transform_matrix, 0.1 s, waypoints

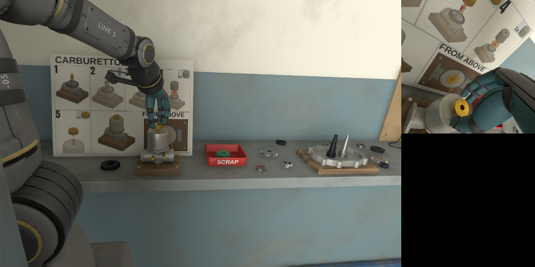R 447 -145 142, 0 0 -100, 87 -50 0, 31, tips 12 17 105, 20 61 105, 5 61 105. Base. Camera -227 -163 376, 92 -14 -36, -13 -99 6
matrix: 0.497 0.868 0.004 0.447 0.867 -0.497 0.005 -0.145 0.006 0.001 -1.000 0.142; gripper: 0.031; thumb: 0.012 0.017 0.105; index: 0.020 0.061 0.105; middle: 0.005 0.061 0.105
base: 0.000 0.000 0.000

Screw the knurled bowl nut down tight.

matrix: -0.077 0.997 -0.004 0.448 0.997 0.077 -0.002 -0.146 -0.002 -0.005 -1.000 0.137; gripper: 0.032; index: 0.020 0.061 0.106; middle: 0.006 0.062 0.105
base: 0.000 0.000 -0.001
